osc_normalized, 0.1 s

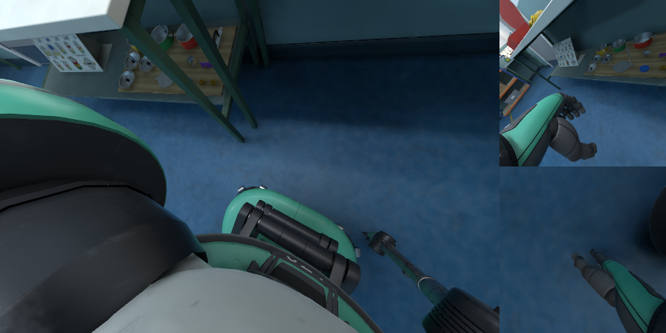R 276 -400 81, 58 -58 -57, -65 9 -75, 49, tips 69 88 86, 34 146 93, 6 157 97, -23 145 97, -49 124 82. L 118 614 620, 1 0 -100, -36 -93 0, 60, tips 15 -9 124, 21 -84 125, 4 -84 125, -12 -85 122, -28 -87 109. Base. Head 31 54. Camera 259 37 956, 2 30 -95, 44 -86 -26

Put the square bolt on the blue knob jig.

[0.000, 0.000, 0.000, 0.000, 0.000, 0.000, 0.00, 0.000, 0.000, 0.000, 0.000, 0.000, 0.000, 0.000, -0.004, 0.008, 0.002, -0.005, 0.007, 0.003, -0.006, 0.004, 0.000, 0.000, 0.000, 0.000, 0.000, 0.000, -0.25, 0.000, 0.000, 0.000, 0.000, 0.000, 0.000, 0.000, 0.000, 0.000, 0.000, 0.000, 0.000, 0.000, 0.000, 0.000, 0.000, 0.000, 0.000, 0.000, 0.000]
